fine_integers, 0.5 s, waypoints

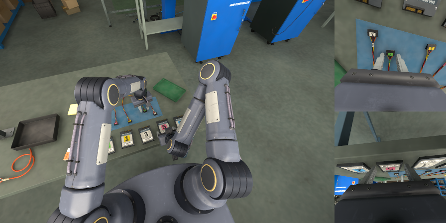R 379 -113 20, 71 2 -71, -4 100 0, 81. L 563 -25 20, 0 0 -100, -20 98 0, 33. Camera 42 -21 744, 53 -16 -83, -28 -96 0
37855,-11260,2017,-471,23575,129,8100,56330,-2453,2014,-3150,31250,12,3347

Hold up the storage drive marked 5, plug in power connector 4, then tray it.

37836,-11202,1662,-475,23585,122,4100,56254,-2484,1533,-3136,31229,6,47
